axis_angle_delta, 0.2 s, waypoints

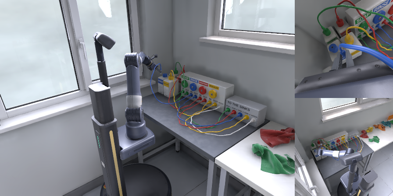R 515 268 248, 73 -13 -67, -25 -96 -9, 14. Base. Camera -585 -1111 812, 51 75 -42, 81 -59 -6

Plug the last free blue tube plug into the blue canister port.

position: 2.1 1.2 0.4; rotation: -0.48 0.02 0.88 7.5; gripper: 0.0
base: 0.0 0.0 0.0
